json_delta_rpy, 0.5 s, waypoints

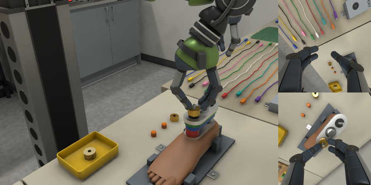R 614 -32 162, 3 4 -100, 71 70 5, 17, tips 0 -18 146, 12 16 147, -12 16 147. L 537 273 191, 0 0 -100, 84 -54 0, 33, tips 0 25 145, 12 -24 147, -12 -25 147. Base. Camera 865 -500 464, -60 65 -47, 75 66 -4

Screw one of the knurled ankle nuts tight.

{"right": {"position": {"x": -0.6, "y": -1.5, "z": 0.4}, "rotation": {"roll": -0.4, "pitch": 0.2, "yaw": 39.6}, "grip": 0.14, "thumb": {"thumb_x": 0.0, "thumb_y": -0.2, "thumb_z": 0.0}, "index": {"index_x": 0.0, "index_y": -0.1, "index_z": 0.1}, "middle": {"middle_x": 0.0, "middle_y": -0.1, "middle_z": -0.3}}, "left": {"position": {"x": -0.3, "y": -0.4, "z": 0.2}, "thumb": {"thumb_x": 0.0, "thumb_y": 0.6, "thumb_z": 0.0}, "index": {"index_x": 0.0, "index_y": -0.3, "index_z": 0.4}, "middle": {"middle_x": 0.0, "middle_y": -0.4, "middle_z": 0.1}}, "base": {"forward": 0.1, "left": 0.1, "turn_left": 0.0}}
